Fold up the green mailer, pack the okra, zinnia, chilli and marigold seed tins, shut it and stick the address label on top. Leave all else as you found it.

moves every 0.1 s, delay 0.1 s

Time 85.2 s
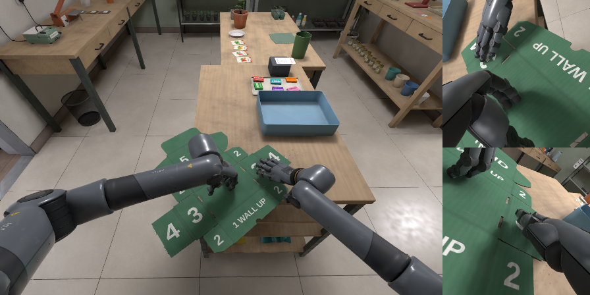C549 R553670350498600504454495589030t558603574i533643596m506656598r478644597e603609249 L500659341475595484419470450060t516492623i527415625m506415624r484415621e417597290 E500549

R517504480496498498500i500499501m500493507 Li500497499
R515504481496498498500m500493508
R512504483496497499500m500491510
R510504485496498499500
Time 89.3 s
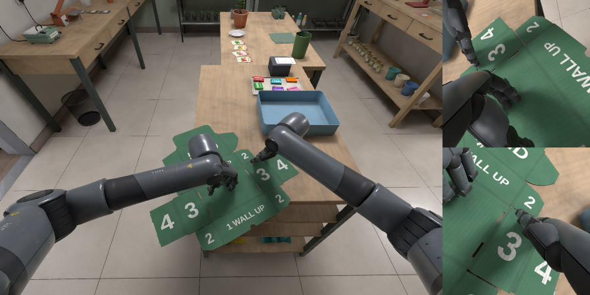C549 R550657354521589459460545580028t558603574i533640601m506655599r478644597e596599279 L500659341475595484419470450060t516492623i527415625m506415624r484415621e416597290 E500549

R519504481500498501500m500494507
R518505480501498501500m500494507
R517505480501498500500m500493507
R515504481500498500500
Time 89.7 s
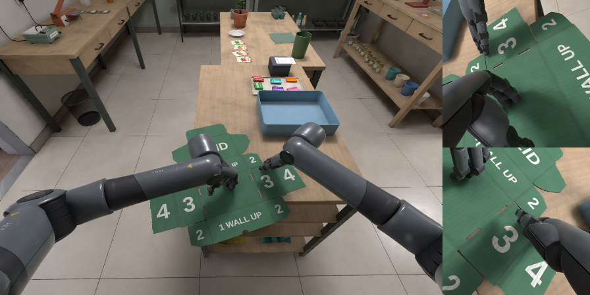C549 R557658347520591464457541580027t558603574i533640601m506654600r478644597e604599269 L500659341475595484419470450060t516492623i527416625m506415624r484415621e417597290 E500549

R513504483500498500500m500493507
R511505484499498500500
R510504486499498500500 Li500498500
R507504490
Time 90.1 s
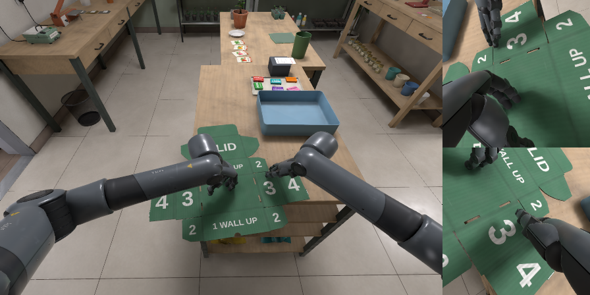C549 R561658341520592466454539580026t558603574i533640601m506652602r478644597e608598263 L500659341475595484419470450060t516492623i527416625m506415624r484415621e417597290 E500549

hold
R501503498
hold
Li500497500
L499493500
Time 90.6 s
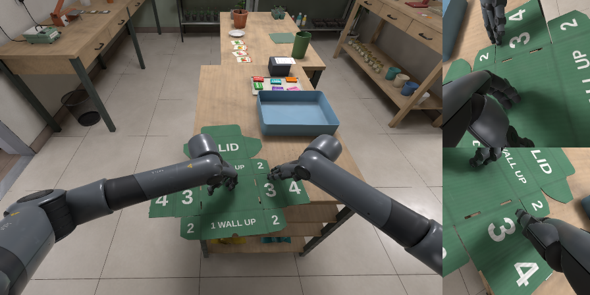C549 R562658340520592467453539580026t558603574i533640601m506652602r478644597e610598261 L500659341475595484419470450060t516492623i527416625m506415624r484415621e417597290 E500549

L498482498r500499500
Rm500495506 L487481490500501500500i500499500
Rm500495506 L471491478501503498500i500501500m500499500
L460500471502505497500
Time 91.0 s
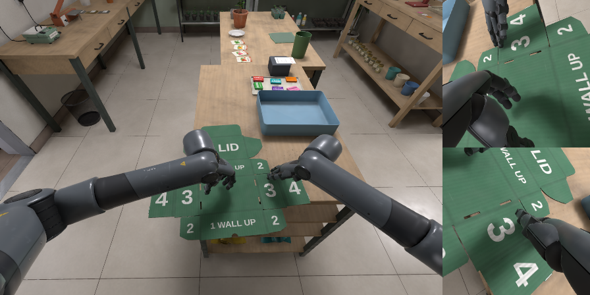C549 R561658340520592467453538579026t558603574i533640601m506652602r478644597e610598260 L495653337475596484418470451061t516492623i527413625m506415624r484414621e413595289 E500549

Rm500495505 L456502469502505497500t501501500m500499500r500499500
Rm500496505 L457502469501505497500m500499500
L458503469501505497500
Rm500496504 L458503469501504497500t500501500i500499500m500499500r500499500
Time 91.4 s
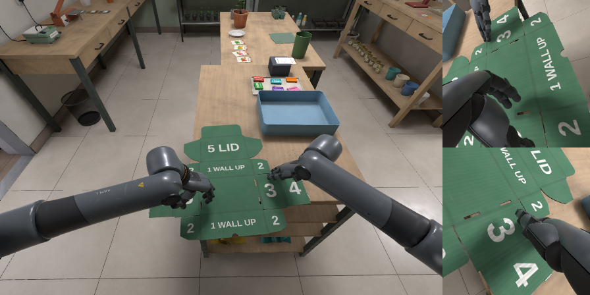C549 R562658340520592467453539580026t558603574i533640600m506652603r478644597e610598260 L478653324479597489413476456062t517492623i527414625m506414624r484414621e394591274 E500549

Rm500492507 L457502469501504497500
L457502469501505497500t500501500m500499500r500499500
Rm500497503 L457503469501505497500
L459504470501505497500t500501500i500499500m500499500r500499500
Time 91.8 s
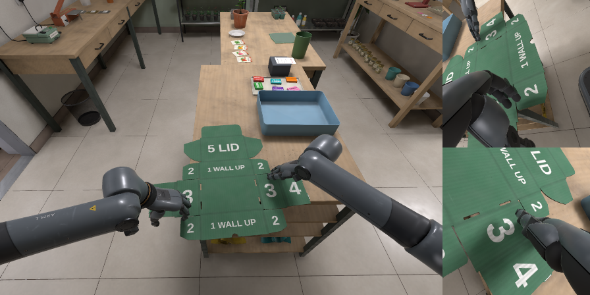C549 R562658340520592467453538580026t558603574i533640600m506651604r478644597e610598260 L460654310484598493409482462063t517493623i527413625m506413624r484413621e380578256 E500549

L460505471501504497500t500501500
Rm500498502 L471514482501503498500
R501503499 L486526496
L494524508
